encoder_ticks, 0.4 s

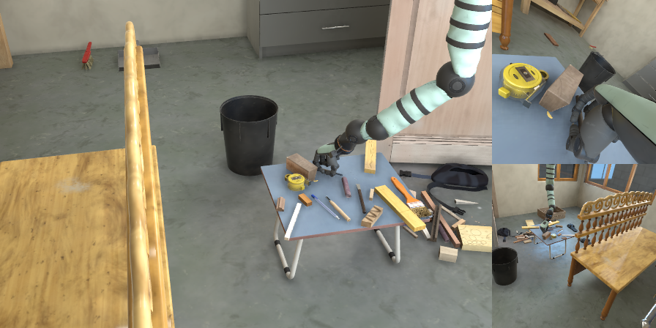R joints 36 -6 62 27 -25 25, 211 -276 271, 0 1 -100, 19 -98 -1, 0, tips 16 36 107, 21 54 109, 5 44 67, -11 40 59, -27 38 54. Torso joints 20. Base. Camera 1080 1043 1330, -34 -77 -55, -91 41 -2
2456,1983,2750,2351,1763,2332,0,16,36,107,21,54,109,5,44,67,-11,40,59,-27,38,54,20,0,0,2048

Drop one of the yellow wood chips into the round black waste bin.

2468,1932,2868,2365,1721,2290,0,16,39,106,21,51,107,5,45,64,-11,41,59,-27,39,53,20,0,0,2048
